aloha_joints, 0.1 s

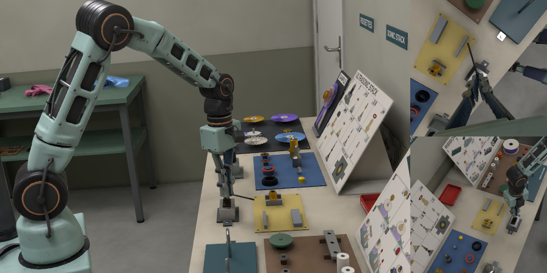R joints -1 26 23 106 -13 52 -90, 471 155 82, 0 -1 -100, -86 -51 0, 3. Torso joints 273. Base. Camera 131 -1048 646, 23 92 -31, 96 -27 -10
[-0.014, 0.445, 0.409, 1.845, -0.229, 0.901, -1.576, 0.02, 0.273, 0.000, 0.000, 0.000]

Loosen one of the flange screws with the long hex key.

[0.072, 0.467, 0.518, 1.844, -0.287, 0.905, -1.998, 0.00, 0.273, 0.000, 0.000, 0.000]
